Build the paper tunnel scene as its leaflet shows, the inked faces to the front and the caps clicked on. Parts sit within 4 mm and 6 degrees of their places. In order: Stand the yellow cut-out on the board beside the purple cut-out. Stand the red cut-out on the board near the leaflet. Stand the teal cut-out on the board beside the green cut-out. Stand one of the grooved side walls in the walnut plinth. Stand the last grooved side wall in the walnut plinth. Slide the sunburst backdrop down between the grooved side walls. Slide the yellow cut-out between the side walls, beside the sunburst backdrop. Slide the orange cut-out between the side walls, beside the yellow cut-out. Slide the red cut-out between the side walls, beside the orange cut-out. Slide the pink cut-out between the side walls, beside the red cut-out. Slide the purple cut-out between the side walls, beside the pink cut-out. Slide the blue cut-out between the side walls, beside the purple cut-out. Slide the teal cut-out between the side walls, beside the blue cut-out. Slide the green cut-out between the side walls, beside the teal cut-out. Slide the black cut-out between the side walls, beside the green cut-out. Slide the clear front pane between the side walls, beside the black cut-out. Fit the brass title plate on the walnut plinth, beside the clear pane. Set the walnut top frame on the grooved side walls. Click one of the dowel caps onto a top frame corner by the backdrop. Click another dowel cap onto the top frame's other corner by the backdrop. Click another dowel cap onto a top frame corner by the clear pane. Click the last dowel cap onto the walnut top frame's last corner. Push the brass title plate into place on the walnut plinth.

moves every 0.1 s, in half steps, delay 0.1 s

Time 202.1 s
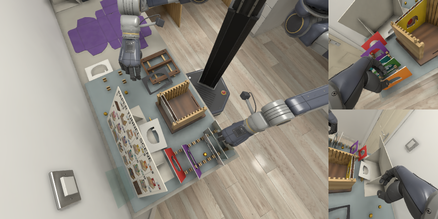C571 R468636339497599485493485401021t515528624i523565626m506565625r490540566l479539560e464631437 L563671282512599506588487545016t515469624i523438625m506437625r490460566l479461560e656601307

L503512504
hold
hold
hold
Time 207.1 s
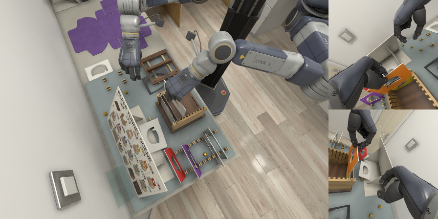C571 R468636339497599485493485401021t515528624i523565626m506565625r490540566l479539560e464631437 L505634315495600498589505546000t514459624i523447625m503449625r490457556l478459551e607592305

L505500503496508503500
L505504505495516507500
L505512503497514507500
L505520503
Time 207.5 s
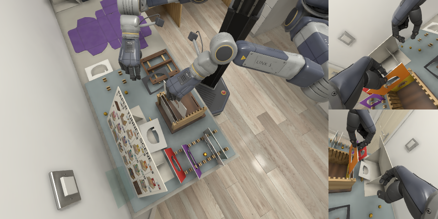C571 R468636339497599485493485401021t515528624i523565626m506565625r490540566l479539560e464631437 L505635315493600496591508540000t514459624i522446625m502449624r490457556l478459551e609593304

L504514501500502502500
L502504502500502500500
L502498502
Lt501479490i499513494m503512493
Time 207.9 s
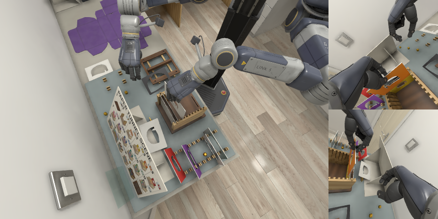C571 R468636339497599485493485401021t515528624i523565626m506565625r490540566l479539560e464631437 L505638315491600496592510537000t514459624i522446625m502449624r490457556l478459551e610596304

hold
Lt500479490m501511494
L502504502502502500500t499478490m497507497
L502512502504506501500
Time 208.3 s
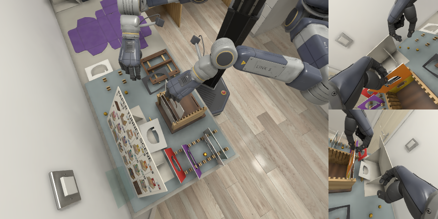C571 R468636339497599485493485401021t515528624i523565626m506565625r490540566l479539560e464631437 L505637315491600496592509537000t515460624i523448625m508449624r490457556l478459551e610596304

L502518502504506501500m499510494e506514497
L502522500e504512497
L502526500e502514498
L504530501i498511495m500512493e502518498
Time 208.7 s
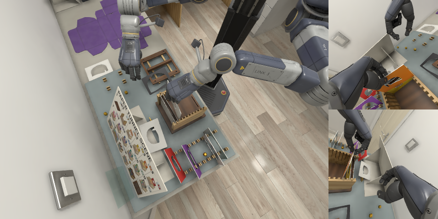C571 R468636339497599485493485401021t515528624i523565626m506565625r490540566l479539560e464631437 L505641315491600499594509534000t514459623i523448624m505448625r490457556l478459551e611598303

L505542503e502522498
L503556506e498526500
L501566506t503478491m497511495e496534499
L501566506t506478491e496534499
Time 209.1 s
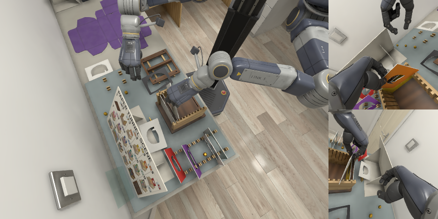C571 R468636339497599485493485401021t515528624i523565626m506565625r490540566l479539560e464631437 L506649315491600499593509535000t510459623i524449624m508448625r490457556l478459551e611602303

L501556506
L503548508t509478491m500513492
L501528508
L502514510
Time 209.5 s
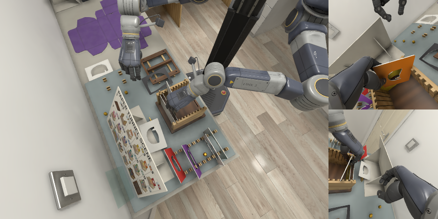C571 R468636339497599485493485401021t515528624i523565626m506565625r490540566l479539560e464631437 L506662314491600499593509535000t510459623i524449624m504448626r490457556l478459551e611608303

L500504512t510477490m501514491
hold
Lt510477490m500513492
Lt510477490m497511494
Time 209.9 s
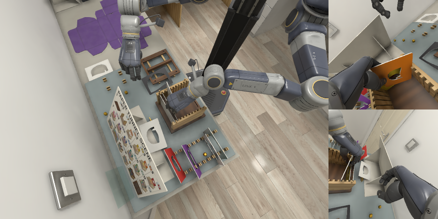C571 R468636339497599485493485401021t515528624i523565626m506565625r490540566l479539560e464631437 L506664314491600499593509535000t511460623i524449624m508448625r490457556l478459551e611610303

hold
Li496511495m499513492
Lt511476490m497512493
L502488510
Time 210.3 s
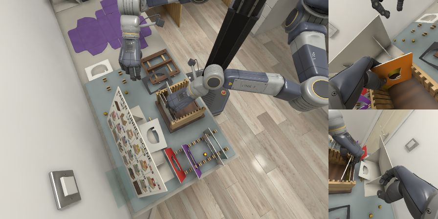C571 R468636339497599485493485401021t515528624i523565626m506565625r490540566l479539560e464631437 L506664314491600499593509535000t511460624i524449624m509448625r490457556l478459551e611610303

L501476508
L503464504t508476489i498510496m503513492
L502456502
Re499498496 L502448498e498470500
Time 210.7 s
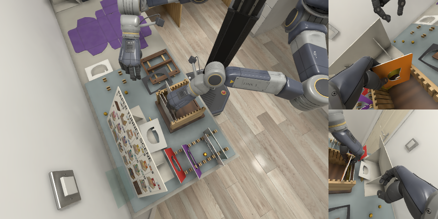C571 R468636339497599485493485401021t515528624i523565626m506565625r490540566l479539560e464631438 L506660315491600499594509534000t515460624i523449624m504449625r490457556l478459551e611608303

L502442498t504476489m496510494e500468500
L504442497e496466503
L504442499
L504442499t503476489i497512494m501511493
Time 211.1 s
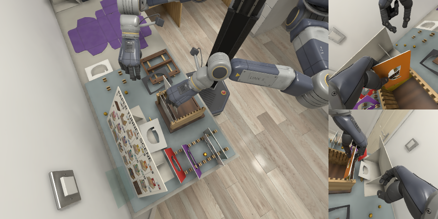C571 R468636339497599485493485401021t515528624i523565626m506565625r490540566l479539560e464631438 L505648315491600499594509534000t517460624i524448625m504449624r490457556l478459551e611601303

L502440500
L502448500
L504454501t501476489m497508496
L504470501
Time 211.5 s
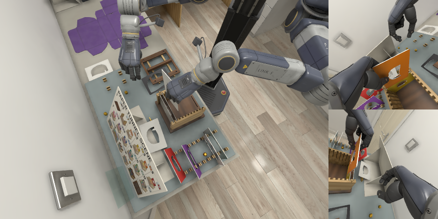C571 R468636339497599485493485401021t515528624i523565626m506565625r490540566l479539560e464631437 L506636314491600499594509534000t518460624i524448625m508450624r490457556l478459551e611596303

hold
Lm500510494
hold
Rt500502500i501498500m501499500 L502498502500500498500
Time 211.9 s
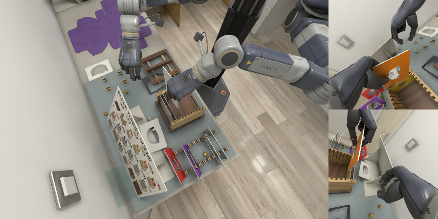C571 R468636339497599485493485401021t515528624i523565626m506565625r490540566l479539560e464631437 L506632314491600499594509534000t517460624i524448625m505449624r490457556l478459551e611595304

Rt500506499i500497499m500497499l500500499 L504492499491502494500e489478506
Rt500502500i500499500m500499500l501500500 L504482499479504487500t501476489m499509495
L504474499466508480500
L506472499454510472500
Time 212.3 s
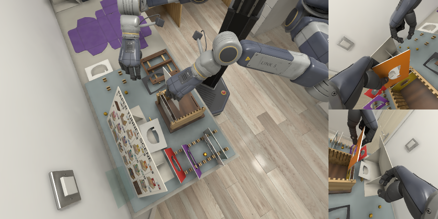C571 R468636339497599485493485401016t515532624i523563625m506563625r490540566l479539559e464631437 L506631314496600492594506532000t517460624i524448625m506450624r490457556l478459551e609590305

L508474497448510469500
L509480496445510467500e446474530
L509490496445512465500e443502524
R504494499500502500500 L509502494445512465500t500476489e446502526
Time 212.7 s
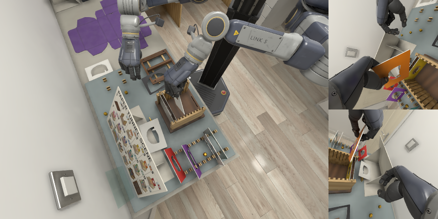C571 R468636339497599485493485401017t515531624i523563626m506563625r490540566l479539560e464631437 L508625311516588456597495525000t517460624i524448625m506449624r490457556l478459551e598581311

R516480487501510496500 L509516494445510465500e450494529
R532460472502522489500 L511524494445510467500e453492531
R547440455505536483500 L513536494445512467500e455500530
R559428441506546477500 L513544494445512465500e454510528
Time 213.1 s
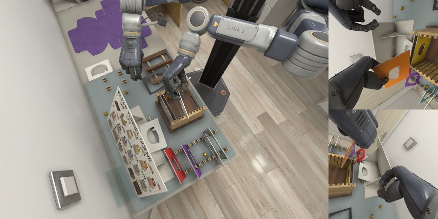C571 R471632336500599486485486402017t515531624i523563626m506563625r490540566l479539560e462627433 L510627309530557423595479522000t517460624i524448625m506449624r490457556l478459551e588580317

R567428431505554473500 L513548492452510468500e454520526
R573434428507558470500 L511546494457508473500e459524523
R576448427507560470500 L509538496468508481500t499476489i496511495m499508496e471522517
R576464425507562470500 L508524499479506487500
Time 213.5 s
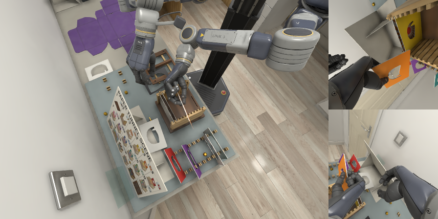C571 R485617322515598488447497415017t515531624i523563626m506563625r490540566l479539560e460608410 L512635306532517407591466525000t517460624i524448625m506449624r490457556l478459551e578583323

R576482425507562470500 L506512499489502494500
R576500427507562470500
R570518435506554475500e558486413
R560532447504542479500e549498434
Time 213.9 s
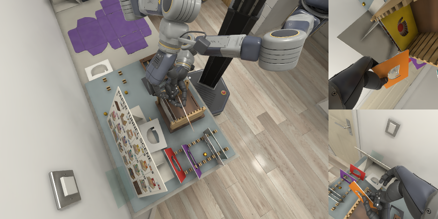C571 R501613305530594483416517448017t515531624i523563626m506563625r490540566l479539560e471598385 L512639306530505405589463527000t516460624i521447625m506449624r490457556l478459551e576586325

R545540466502524487500
R529542483 Lt499477489i500511495m500509495
R513528496500502500500
R506510501
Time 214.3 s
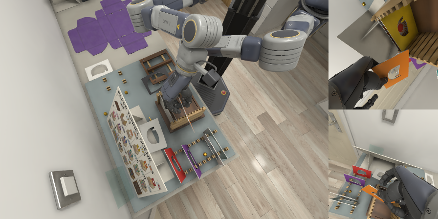C571 R511621296535591478410527466017t515531624i523563626m506563625r490540566l479539560e478600375 L512639305530505405589463526000t516460624i522448625m506449624r490457556l478459551e576586325

hold
R502498502 Lm498508496
R502500500
R505516495505500493500
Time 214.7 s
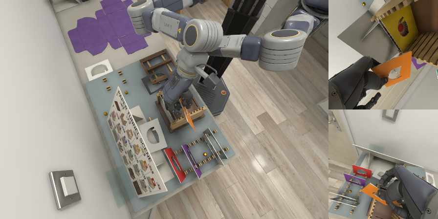C571 R512622296535591479410527466017t515531624i523563626m506563625r490540566l479539560e478601375 L512638306530505405589463526000t516460624i524448624m507449625r490457556l478459551e576586325

R508534488510500488500 Lm499510495
R512540488508498490500
R515534491
R512520498
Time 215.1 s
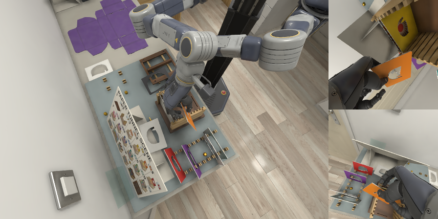C571 R513628294541590483412534467017t515531624i523563626m506563625r490540566l479539560e479604373 L512639306530505405589463526000t516460624i524448624m508448625r490457556l478459551e576586325

hold
hold
hold
Rt500503500i500496500m500497500
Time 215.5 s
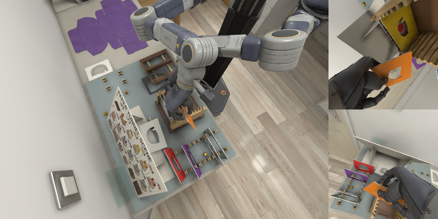C571 R514631293541590484412534467017t515531624i523563626m506563625r490540566l479539560e480606373 L512639306530505405589463526000t516460624i524448624m508448625r490457556l478459551e576586325

Rt500504500i500495500m500495500
Rt500504500i500494500
Rt500504500i500494500m500495500
Rt500504500i500494500m500495500 Li497509496
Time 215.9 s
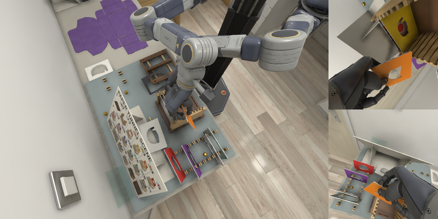C571 R514631293541590484412534467008t515535624i524558626m506559625r490540566l479539560e480606373 L512639306530505405589463526000t516460624i524448624m508448625r490457556l478459551e576586325

Rt500504500i500494500m500495500
Rt500504500m500495500
Rt500504500m500496500
Rt500508497i499494498m500497498l500500499
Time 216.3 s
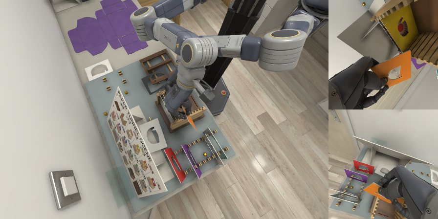C571 R514631293541590483412534467000t515538625i524553626m506553626r490540566l479539560e480606373 L512639306530505405589463526000t516460624i524448624m508448625r490457556l478459551e576586325

Rt502517493i497490496m499493495r500500497l500500498
Rt503525488i496486494m499489493l500500497
Rr500500497
Rr500500497l501501497
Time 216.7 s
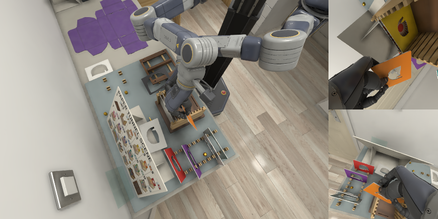C571 R514631293541590483412534467000t515540624i523551626m506552625r490540563l479539557e480606373 L512639306530505405589463526000t516460624i524448624m508448625r490457556l478459551e576586325

Rr500500497
Rr500500497l501501498
Rr500501497l500500498 Lt499481492i498507497m497509495
Lt500493497i499503499m499503498
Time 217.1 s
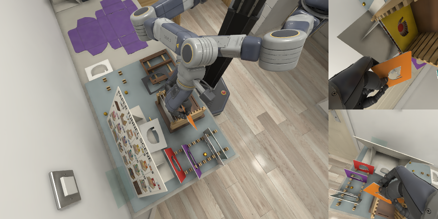C571 R514631293541590483412534467000t515540624i523551626m506552625r490540560l479540554e480606373 L512639306530505405589463526000t516460624i524448624m508448625r490457556l478459551e576586325

Rr500501498l500500498 L501498504t500501500i500499500m501500500
L495498519t500502500i500498500m501498500
L491498540t500502500i500497500m501497500
Rr500501499l500501499 L486496549t500503500i500496500m500496500
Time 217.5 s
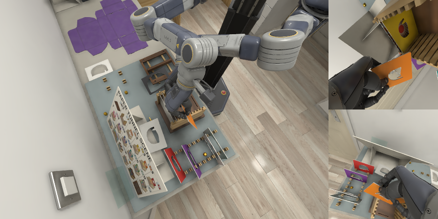C571 R514631293541590484412534467000t515540624i523551626m506552625r490541557l479540552e480606373 L511639308530505405589463526001t516462624i524446625m509446625r490457556l478459551e575586326

L488496545500500500500t500509500i500490500m500488499r500501502l501502502
L495496527t499508501i500490501m499490500r500502506l500502505
Ri497486494r499501499l500501499 Lt499506500i500493501m498494500r500501504l500501504
Lr500501506l500500503
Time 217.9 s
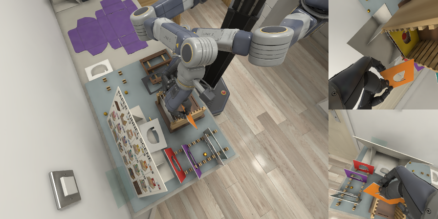C571 R514631294541590483412534467000t515540624i524551626m506552625r490542557l478541551e480606373 L509638316530505405589463526020t516470624i524436625m508435625r490459560l478461554e570588330

Lr500501505
Ll500500502
L499494504490504502500r500500502
L495490505479508506500l500500502e488498514
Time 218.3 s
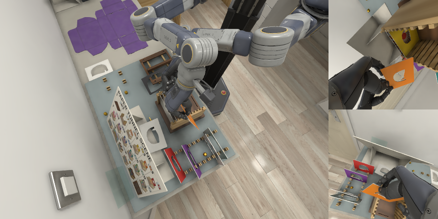C571 R514631293541590484412534467000t515540624i527549625m506552625r490543556l478542551e480606373 L509638315530505405589464526022t515471624i524434626m507435625r490460565l478460557e570588330

L493488505471512507500e485498519
L495486505469512510500l501500502
L510478508487508517500
L528468509510506525500
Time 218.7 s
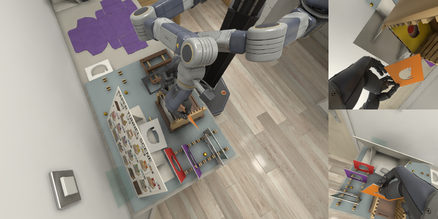C571 R514631293541590483412534467000t515540624i527549625m506553625r490543556l478542551e480606373 L507635316523487403593475525022t515471624i524434626m507435625r490460566l479461559e568587333

Rt504525489r500501500 L546462510534504531500
R504498501 L558460508548500532500e573456444
L575466497555498533500e596458436
L589474484555498535500e624484419
